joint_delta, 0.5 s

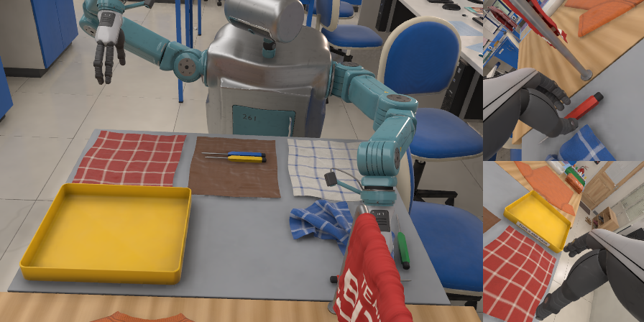R joints 39 108 35 115 -69 93 -145, 442 -371 232, 0 0 -100, 100 0 0, 96, tips 15 -12 123, 21 106 124, 4 106 125. L joints 123 22 -90 45 73 -67 35, 822 251 33, 0 0 -100, -99 -16 0, 26, tips 15 -26 124, 21 -68 126, 4 -68 126. Torso joints 53. Base. Camera 1446 62 685, -82 -8 -56, -13 99 5

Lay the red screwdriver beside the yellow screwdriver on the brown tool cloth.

R501501501499501501500500 L494506469511513526515501t500500500i500500500m500500500 B500500500
